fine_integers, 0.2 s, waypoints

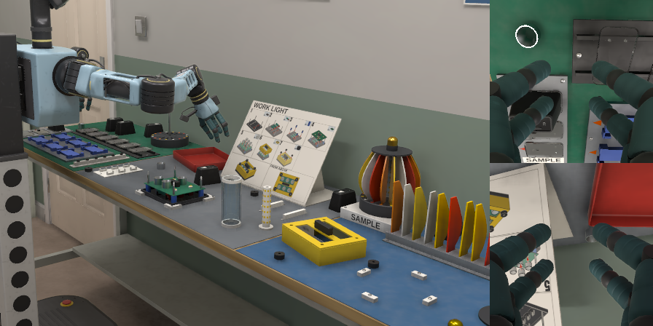R 507 -325 138, 46 -10 -88, 21 98 0, 34, tips 19 -25 131, 19 25 131, -19 25 131, -19 -25 131. L 432 545 107, 1 0 -100, 2 -100 0, 33, tips 19 25 131, 19 -25 131, -19 -25 131, -19 25 131. Base. Camera -765 -1984 604, 62 74 -26, 77 -64 2
50664,-32499,13790,2765,26421,-747,3385,1868,-2459,13077,1857,2546,13121,-1857,2471,13103,-1857,-2514,13125,43241,54483,10663,31411,341,79,3331,1852,2454,13093,1857,-2498,13099,-1857,-2488,13068,-1857,2476,13091,0,0,0

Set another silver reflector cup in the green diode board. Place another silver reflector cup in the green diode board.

51621,-31344,13790,2716,26476,-631,3416,1868,-2463,13074,1857,2667,13114,-1857,2454,13120,-1857,-2511,13145,43494,55572,10663,31412,342,85,3362,1852,2384,13015,1857,-2534,13060,-1857,-2519,13075,-1857,2511,13098,10,33,-1
